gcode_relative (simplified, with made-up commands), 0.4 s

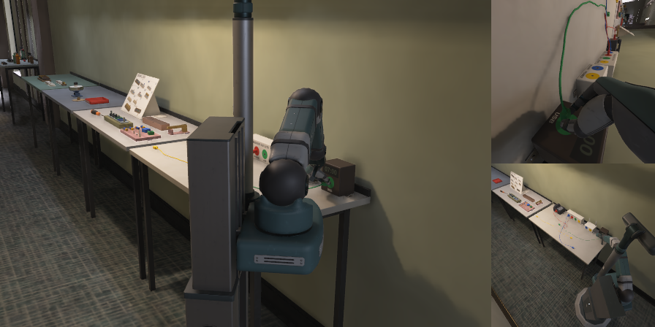R 180 757 54, 60 39 -70, -64 76 -13, 5, tips 16 32 124, 16 60 126, 7 45 63. Base. Camera 118 -1104 683, -13 95 -29, 99 13 0

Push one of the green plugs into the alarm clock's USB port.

G91 G1 X3.0 Y1.8 Z0.1 A0.0 B-0.1 C-0.6 S0.0
M100 (thumb) 1.9 16.6 -9.3
M100 (index) 4.2 -17.4 -10.7
